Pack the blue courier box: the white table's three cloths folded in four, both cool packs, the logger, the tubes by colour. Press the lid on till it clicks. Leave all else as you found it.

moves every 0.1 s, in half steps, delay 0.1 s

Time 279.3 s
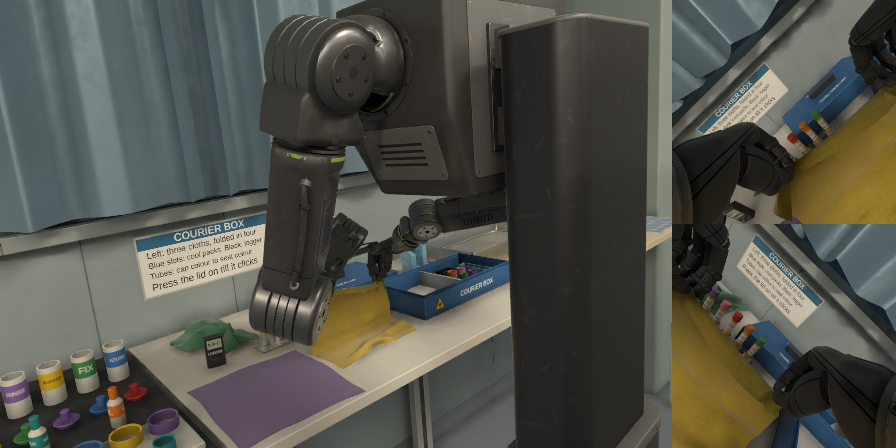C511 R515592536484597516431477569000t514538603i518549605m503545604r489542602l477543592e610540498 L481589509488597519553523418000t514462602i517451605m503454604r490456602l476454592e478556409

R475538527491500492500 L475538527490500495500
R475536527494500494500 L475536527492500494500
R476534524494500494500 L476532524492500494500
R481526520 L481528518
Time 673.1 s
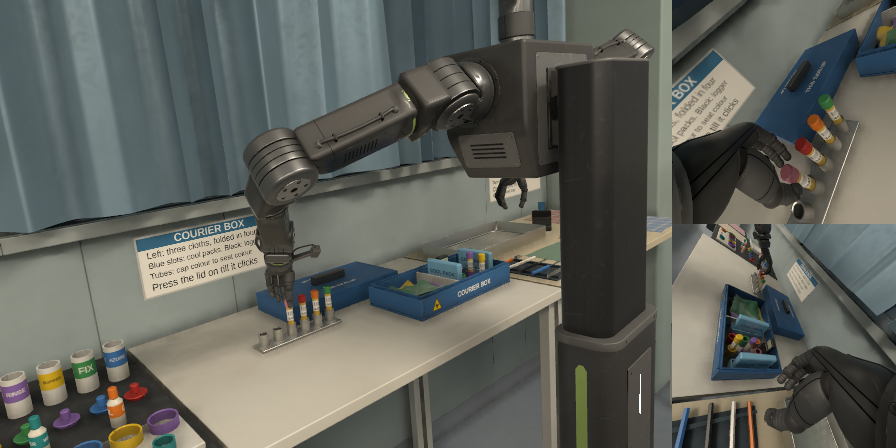C511 R624568610500600500400500506032t513517605i518562605m504562605r489562602l477563592e688473577 L461596527500600500519500402025t513480605i518442606m504442606r489441602l477439592e476513442

Lt500496500i500506500m500506500r500505500l500505500
Lt500496500i500506500m500506500r500505500l500505500
Lt500496500i500506500m500506500r500505500l500505500
Lt500498499i500502499m500501499r500507500l500507500
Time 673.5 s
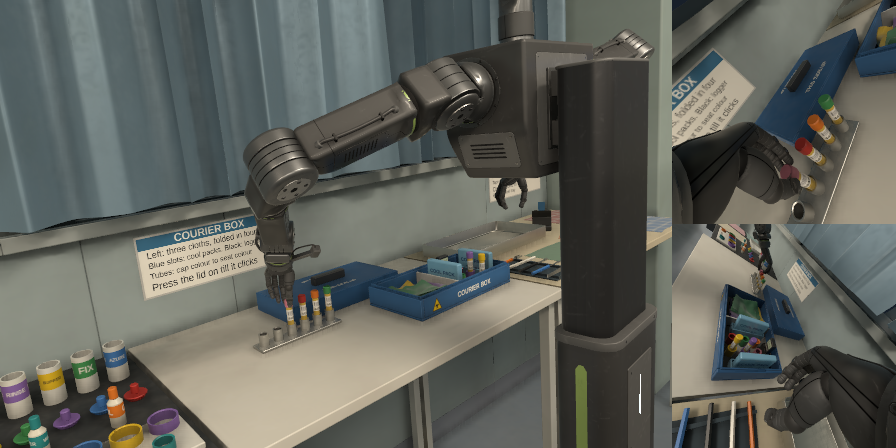C511 R624568610500600500400500506032t513517605i518562605m504562605r489562602l477563592e688473577 L461596527500600500519500402014t513476605i518449606m503449606r489448602l477445592e476513442

Lt501491497i499504498m500501498r500506500l500508500
Lt501485495i499506497m500502498
Lt501485495i499507497m500504498
Lt501487496r500501500
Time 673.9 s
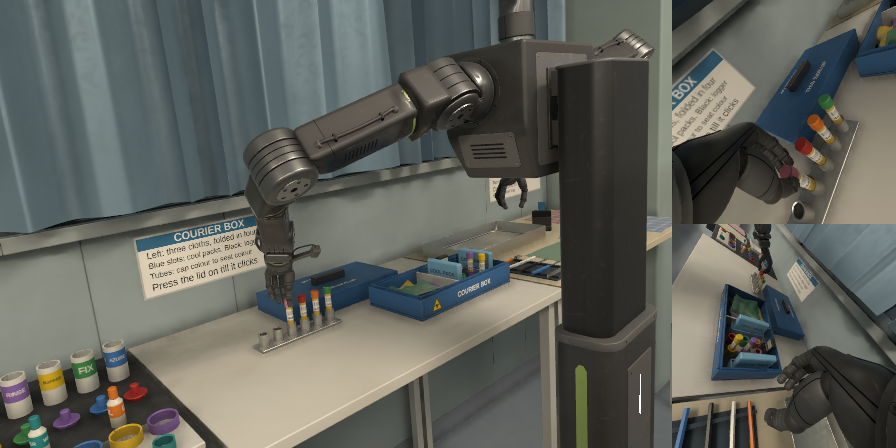C511 R624568610500600500400500506032t513517605i518562605m504562605r489562602l477563592e688473577 L461596527500600500519500402012t513474604i517449605m503449605r489454602l477453592e476513442

Lt501492498i500506498m500504499
hold
hold
hold
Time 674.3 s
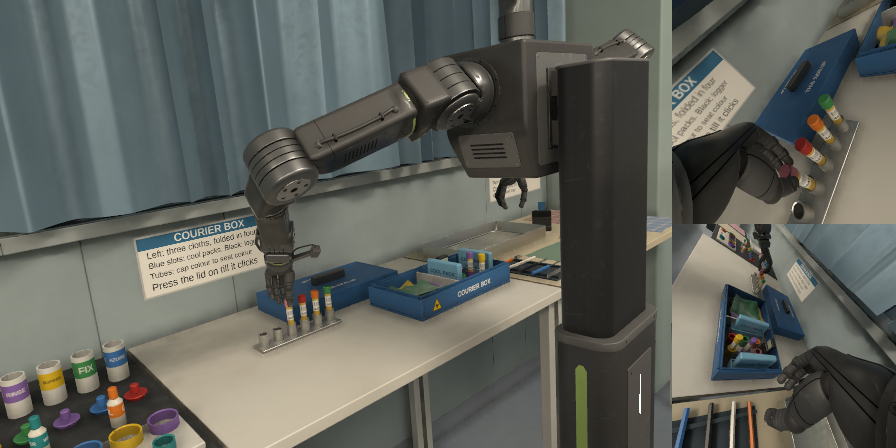C511 R624568610500600500400500506032t513517605i518562605m504562605r489562602l477563592e688473577 L461596527500600500519500402012t513474604i518449605m503449606r489455602l477453592e476513442

hold
hold
L502500499
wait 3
L502498499
L502492499
L502488499
L499484498
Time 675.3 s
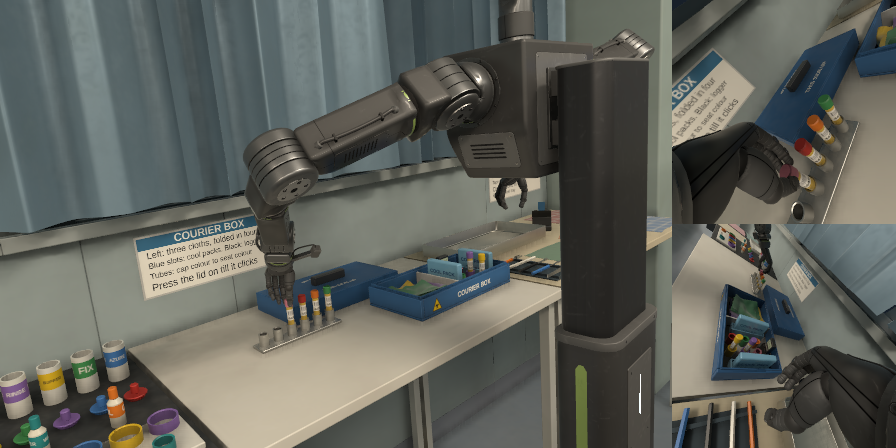C511 R624568610500600500400500506032t513517605i518562605m504562605r489562602l477563592e688473577 L462596527500600500519500402012t513474604i518449605m503449606r489455602l477453592e476513442

L499484498
L501482498
L501482498
L501482498
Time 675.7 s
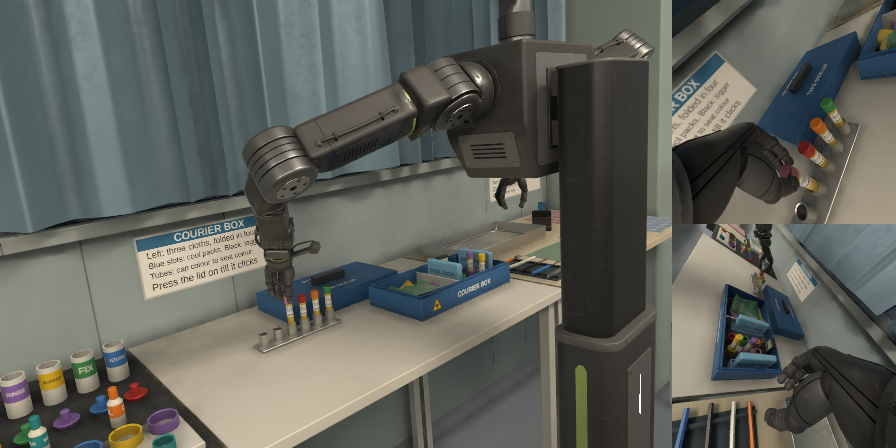C511 R624568610500600500400500506032t513517605i518562605m504562605r489562602l477563592e688473577 L462594527500600500519500402012t513474604i518449605m503449606r489455602l477453592e476512441

L501484498
L502484499
L502484499
L502482499
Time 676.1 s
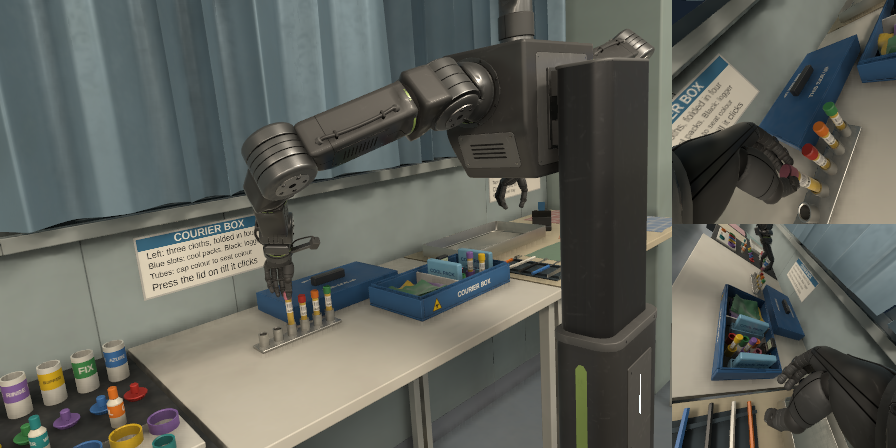C511 R624568610500600500400500506032t513517605i518562605m504562605r489562602l477563592e688473577 L462591527500600500519500402012t513474604i518449605m503449606r489455602l477453592e476511440

L501482498
L499482498
L499484498
L501484498
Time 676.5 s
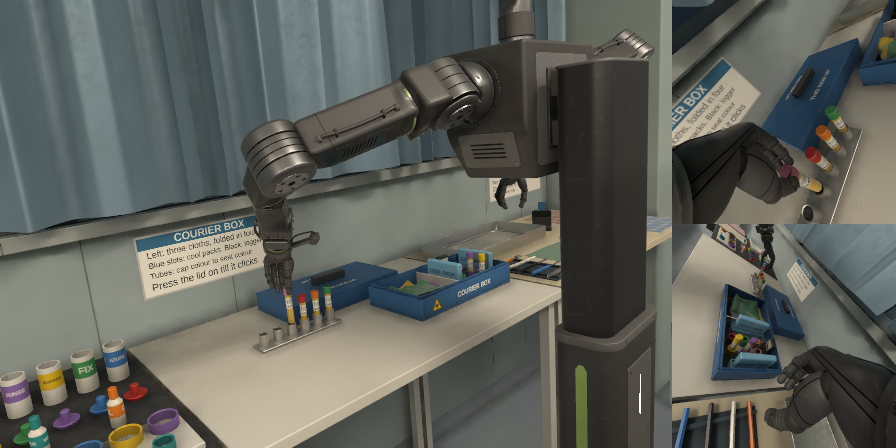C511 R624568610500600500400500506032t513517605i518562605m504562605r489562602l477563592e688473577 L462589527500600500519500402012t513474604i518449605m503449606r489455602l477453592e476509440

L501484498
L501484498
hold
hold
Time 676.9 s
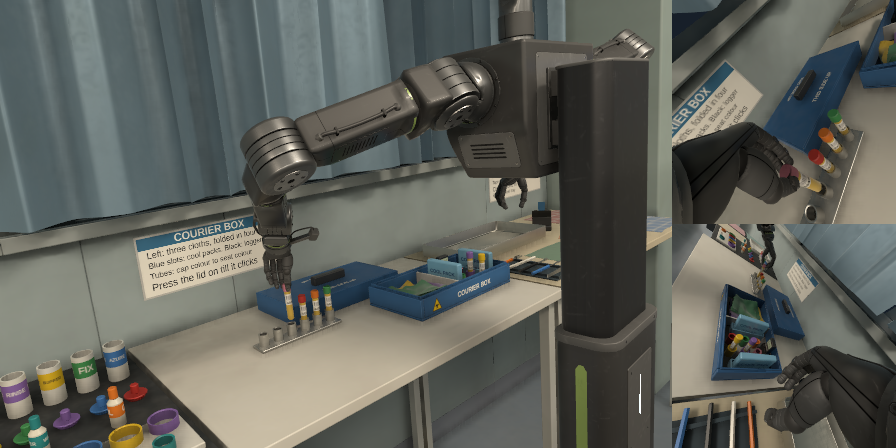C511 R624568610500600500400500506032t513517605i518562605m504562605r489562602l477563592e688473577 L462586527500600500519500402012t513474604i518449605m503449606r489455602l477453592e476509439

Lt500491497m501504498
hold
hold
L505486494
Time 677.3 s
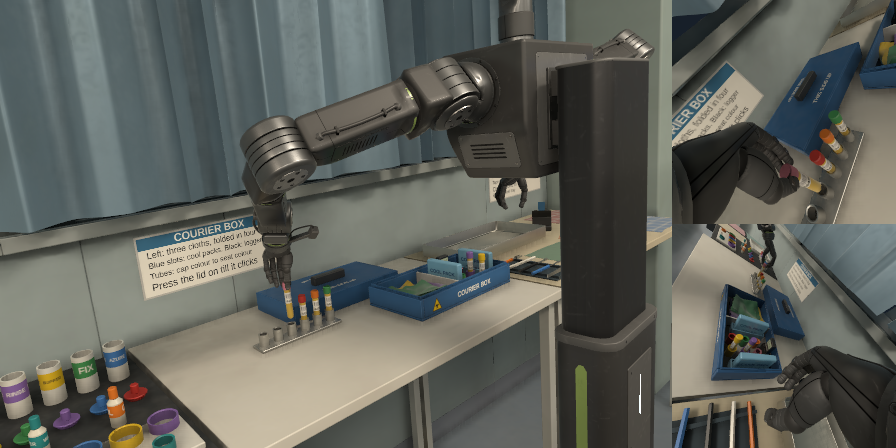C511 R624568610500600500400500506032t513517605i518562605m504562605r489562602l477563592e688473577 L462586527500600500519500402012t512474604i518449605m504449605r489455602l477453592e476508439

L511470488
L521452481
L533440479500502500500
L557438487500504500500t500490497i499507498
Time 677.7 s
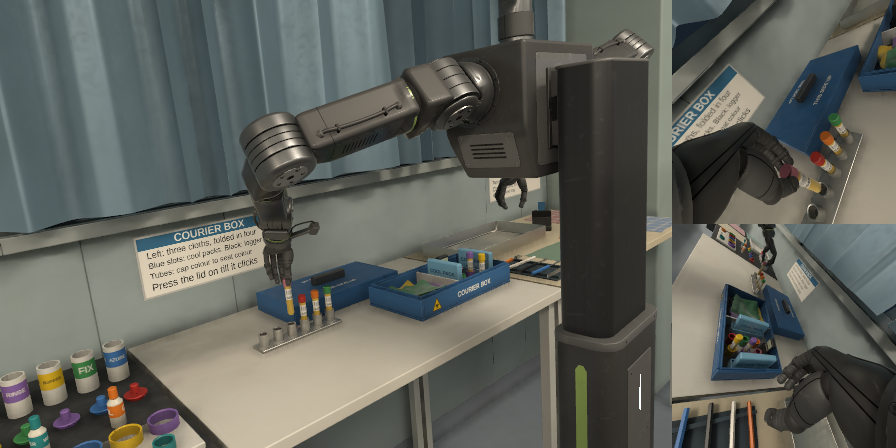C511 R624568610500600500400500506032t513517605i518562605m504562605r489562602l477563592e688473577 L463582526500600500519500402012t512474604i518449605m504449605r489455602l477453592e477505435

L582442500500508500500t501489497m500505498
L602454519500510500500t501487497i500508498
L611464535500512500500
L610476546499512498500t501487496
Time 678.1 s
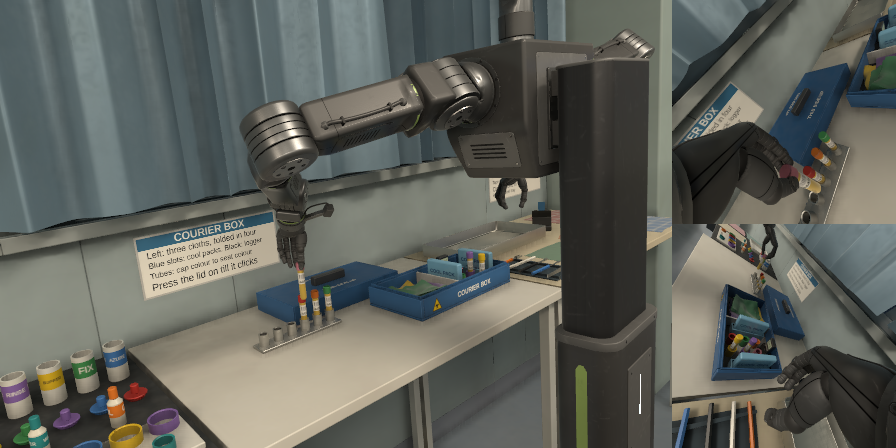C511 R624568610500600500400500506032t513517605i518562605m504562605r489562602l477563592e688473577 L475573526499600500515500401012t512474604i518449605m503449605r489455602l477453592e478504434

L603484550499512498500i499508497
L598490554500512500500e483536562
L597494556500510500500e484540570
L597494558502510499500e487542579
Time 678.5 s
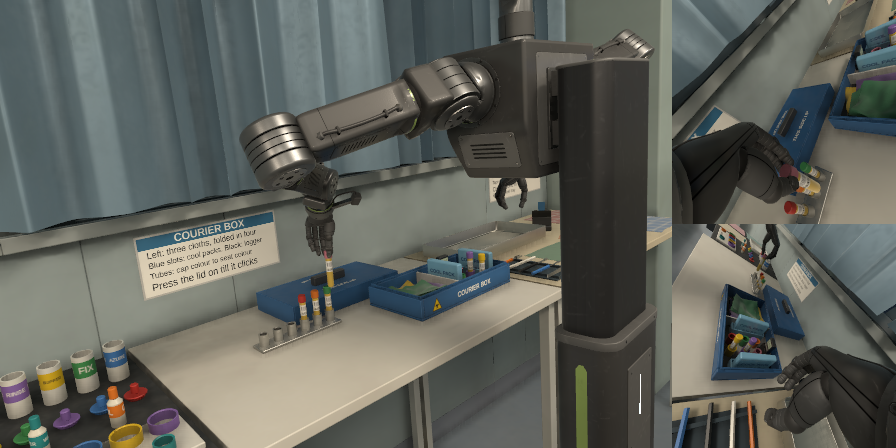C511 R624568610500600500400500506032t513517605i518562605m504562605r489562602l477563592e688473577 L491571534500600500509500400011t512474604i518450605m503449605r489455602l477453592e475509442

L598496562502510499500
L599496564502510499500
L600496566500510500500
L598496566500508500500
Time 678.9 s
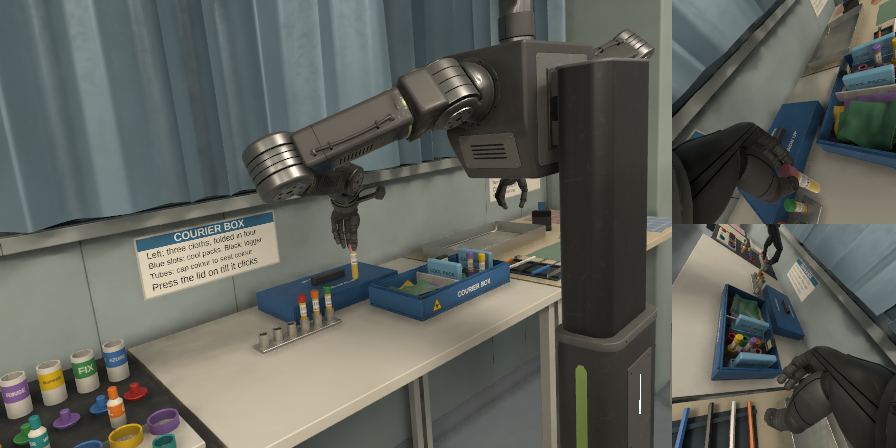C511 R624568610500600500400500506032t513517605i518562605m504562605r489562602l477563592e688473577 L506570544500600500504500400011t512474604i518450605m503449605r489455602l477453592e474517456

L598496566500508500500
L598496568502508499500
L598498568502510499500e527538615
L598498568502510499500
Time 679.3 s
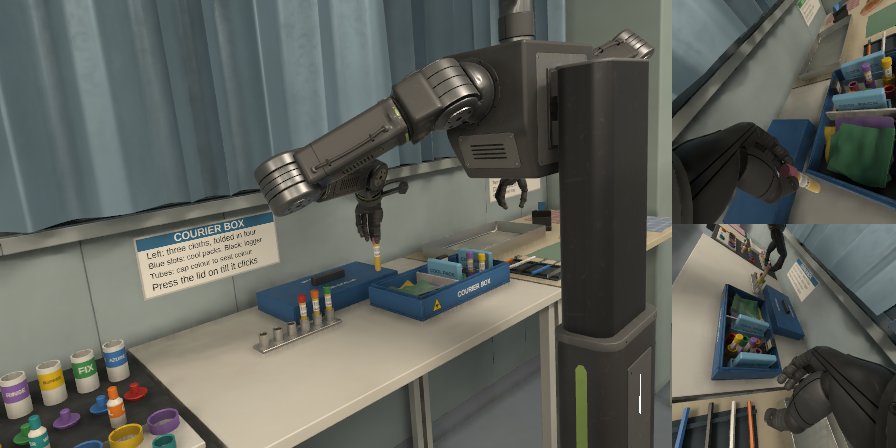C511 R624568610500600500400500506032t513517605i518562605m504562605r489562602l477563592e688473577 L521570555500600500500500400011t512474604i518450605m503449605r489455602l477453592e477525473

L596498569500510500500
L596498567500510500500t502487496
L596498567500510500500
L596498567502510499500
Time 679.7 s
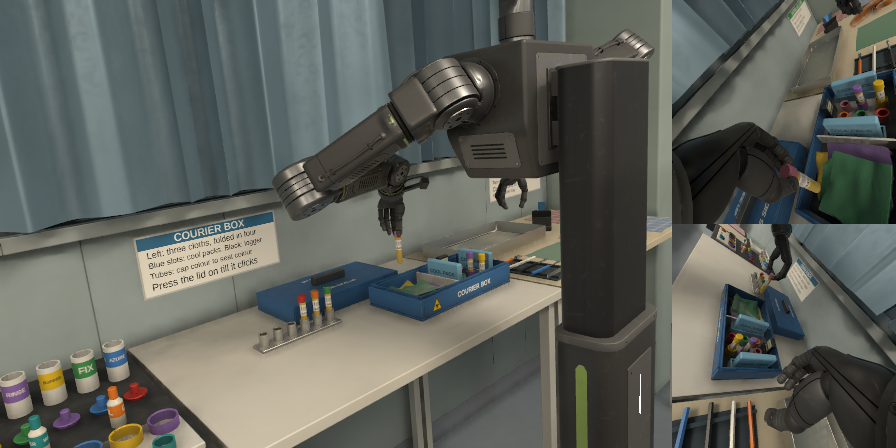C511 R624568610500600500400500506032t513517605i518562605m504562605r489562602l477563592e688473577 L536570567500600500494500400011t512474604i518450605m503449605r489455602l477453592e483529491

L596498569502512499500
L596498569502512499500e565508597
L595500571502512499500e568502594
L594500569502512499500
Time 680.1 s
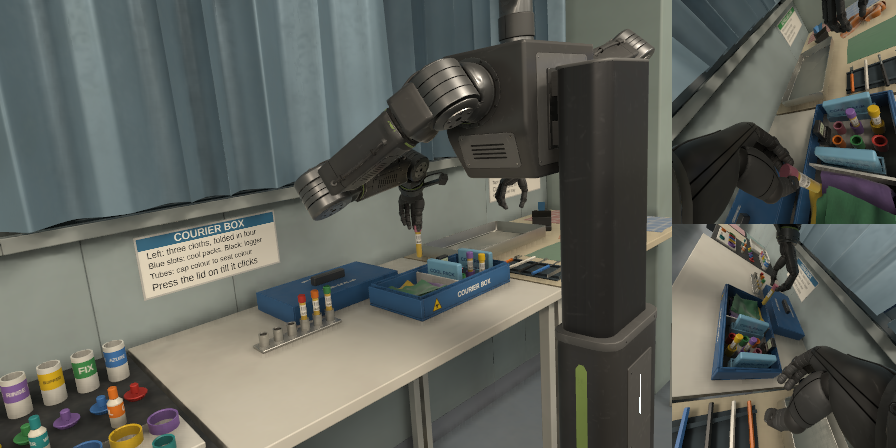C511 R624568610500600500400500506032t513517605i518562605m504562605r489562602l477563592e688473577 L551570578500600500488500401011t512474604i518450605m503449605r489455602l477453592e493532506

L594502569502512499500
L591502566502510499500
L589506565e581494574
L586520564502504499500e584490569
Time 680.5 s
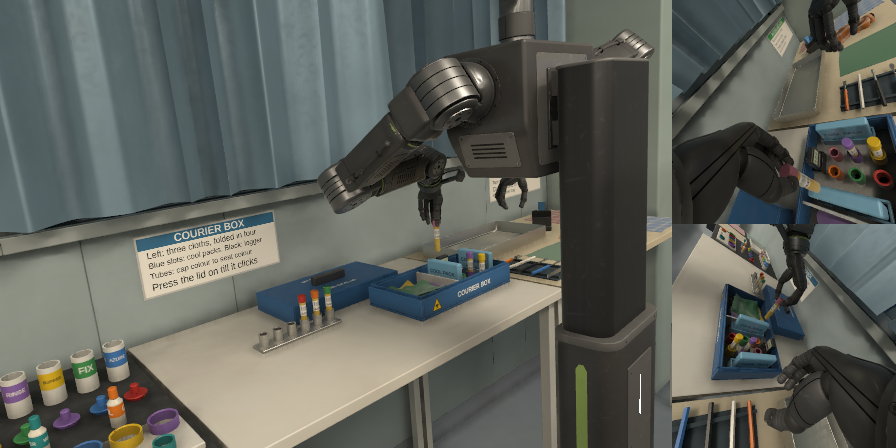C511 R624569610500600500400500506032t513517605i518562605m504562605r489562602l477563592e688473577 L566571589500600500482500402011t512474604i518450605m503449605r489455602l477453592e505531518

L583538560e586496557
L562558546e574510536
L540572528
L518572511
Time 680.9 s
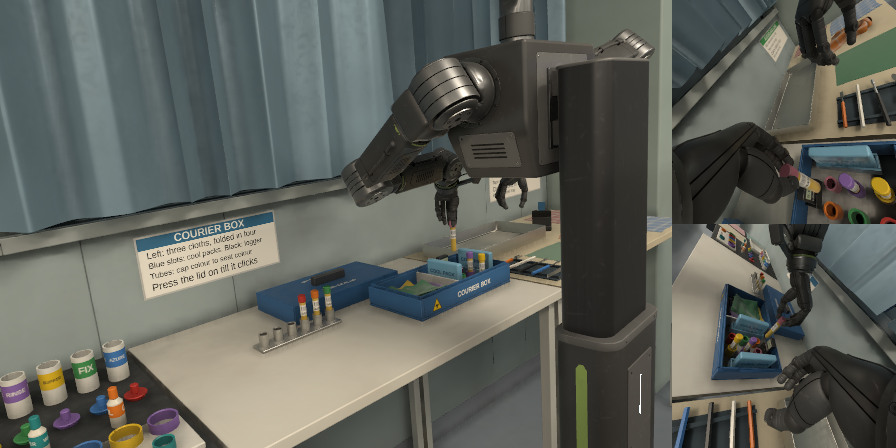C511 R624569610500600500400500506032t513517605i518562605m504562605r489562602l477563592e688473577 L578577599500600500481500402011t512474604i518450605m503449605r489455602l477453592e517532526

L505562503
L499540498
L499522496500500500500t503489497i499507498
L499508496t502492498i499506498m500504498
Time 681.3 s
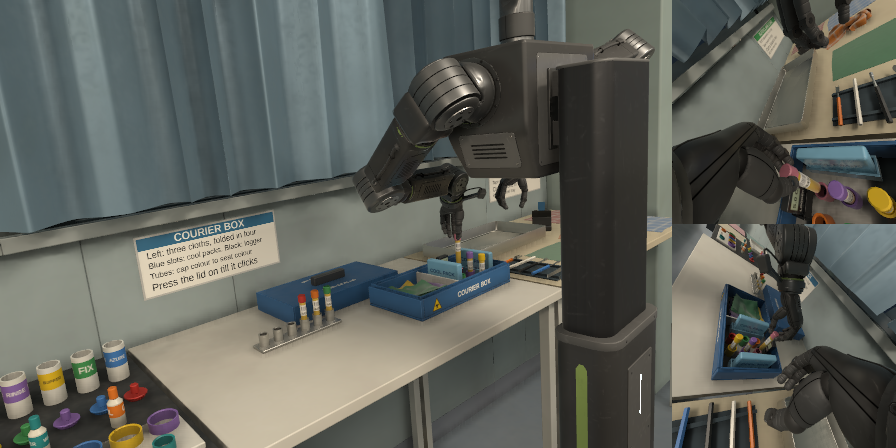C511 R624568610500600500400500506032t513517605i518562605m504562605r489562602l477563592e688473577 L579586600500600500481500402011t512474604i518450605m503449605r489455602l477453592e520535525

hold
hold
Lt501491497m500503499
hold
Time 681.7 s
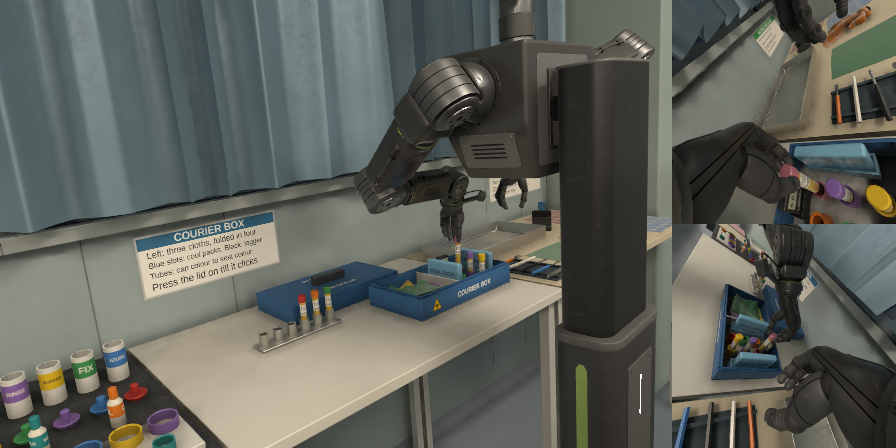C511 R624569610500600500400500506032t513517605i518562605m504562605r489562602l477563592e688473577 L579587600500600500481500402012t513474604i517449605m503450605r489455602l477453592e520535525

L499498496
hold
L499498496
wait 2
L499500496
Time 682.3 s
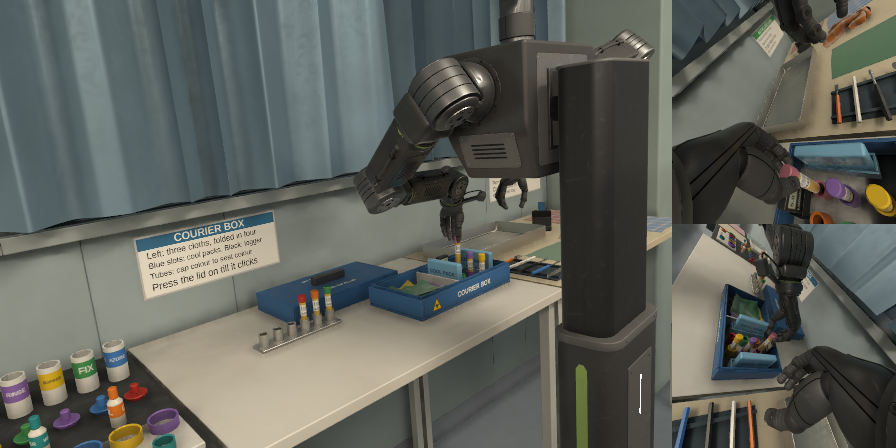C511 R624568610500600500400500506032t513517605i518562605m504562605r489562602l477563592e688473577 L579587599500600500481500402012t513474604i517449605m503450605r489455602l477453592e520535524

L497500497501500498500
L496502495503500495500t500491498
L496504495
L497506497503500495500
L497508497
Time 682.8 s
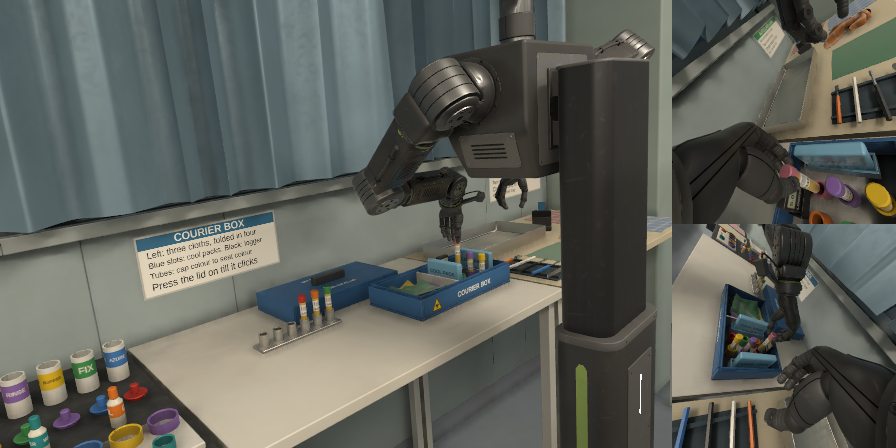C511 R624568610500600500400500506032t513517605i518562605m504562605r489562602l477563592e688473577 L579587599502600501481501402012t513474604i517449605m503450605r489455602l477453592e519536523

L498508499
L499510498
L499510498
L501510496
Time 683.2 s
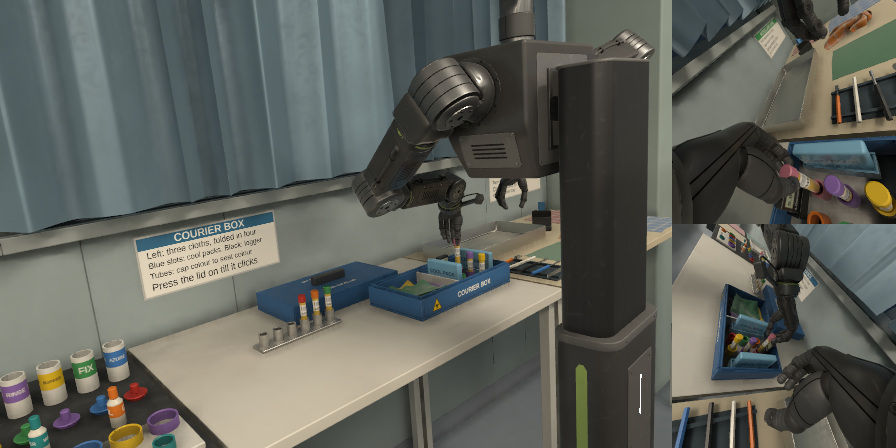C511 R624568610500600500400500506032t513517605i518562605m504562605r489562602l477563592e688473577 L578589599503600501481502402012t513474604i517449605m503450605r489455602l477453592e519537523

L499510496
L499512496
L499514498
L501514498
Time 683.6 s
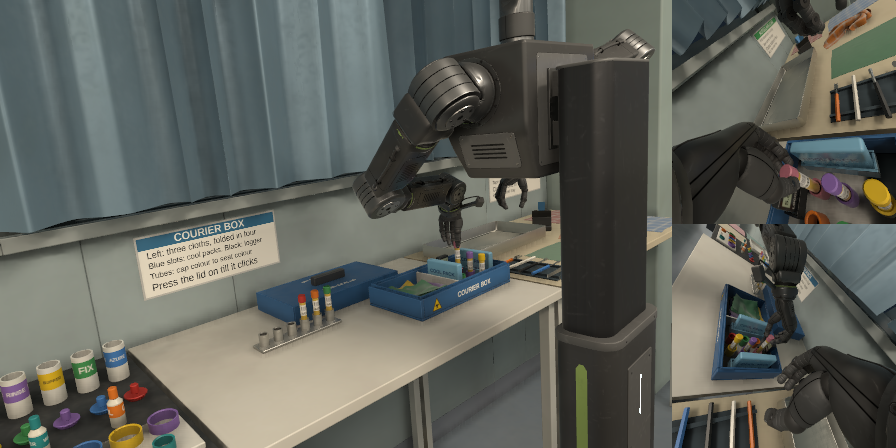C511 R624568610500600500400500506032t513517605i518562605m504562605r489562602l477563592e688473577 L578591599503600501481502402012t513474604i517449605m503449605r489455602l477453592e519538522

L501514498
L501514498
L499514496
L499514496
